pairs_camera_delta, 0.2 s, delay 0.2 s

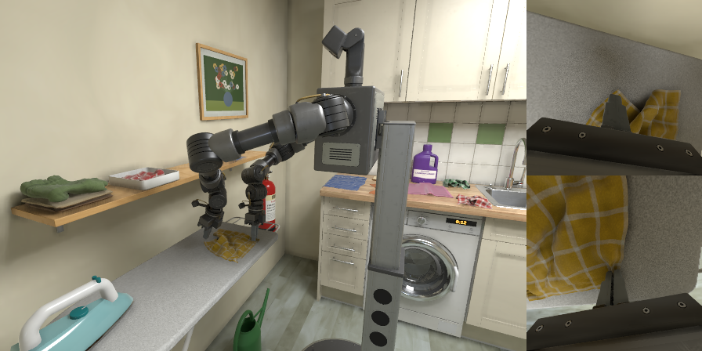R -40 280 1245, -5 99 12, 44 -9 89, 2. L -245 258 1193, -31 83 46, 47 -28 83, 0. Base. Camera 1451, -1 -97 -23

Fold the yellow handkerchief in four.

R: position x=+0 y=+0 z=+0 rotation rx=-0.1 ry=+0.0 rz=+0.0 grip=-2 | L: position x=+4 y=+15 z=+12 rotation rx=-2.4 ry=+6.3 rz=+4.3 | base forward=+0 left=+0 turn_left=+0.0
